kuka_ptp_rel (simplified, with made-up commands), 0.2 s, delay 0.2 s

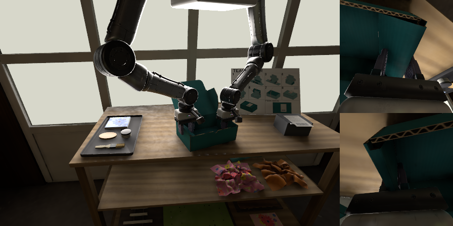R joints -7 24 -97 87 -11 -64 112, -71 -84 33, 0 0 -100, 18 98 0, 9. L joints -15 35 -81 100 -10 -64 76, -30 141 69, 0 -1 -100, 19 98 -1, 39. Torso joints 689. Base. Camera -580 548 480, 78 -46 -43, -51 -86 -2

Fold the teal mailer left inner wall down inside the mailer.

R: PTP_REL {A1 -0.02, A2 0.12, A3 0.00, A4 0.04, A5 -0.03, A6 0.04, A7 0.02}
R: GRIP(0.2)
L: PTP_REL {A1 0.36, A2 -0.52, A3 -0.08, A4 -1.99, A5 0.02, A6 1.26, A7 0.19}
L: GRIP(12.0)
